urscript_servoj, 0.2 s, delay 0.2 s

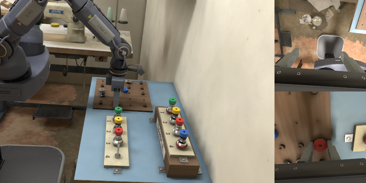R joints 5 40 -1 96 -27 45 15, 492 -256 875, 0 0 -100, -2 -100 0, 35. L joints -21 1 -4 105 -19 80 21, 356 206 1123, 0 0 -100, 0 -100 0, 110. Torso joints 530. Base. Camera 430 -1270 1451, 13 88 -46, 99 -9 11
servoj([0.0878, 0.6972, -0.0224, 1.6754, -0.4783, 0.7938, 0.2607]) # right
rq_move(175) # right
servoj([-0.3606, 0.0200, -0.0758, 1.8319, -0.3395, 1.4025, 0.3613]) # left
rq_move(0) # left
set_torso([0.530])
set_base([0.000, 0.000, 0.0000])

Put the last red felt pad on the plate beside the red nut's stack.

servoj([0.0792, 0.6348, -0.0085, 1.6616, -0.4564, 0.8720, 0.2381]) # right
rq_move(188) # right
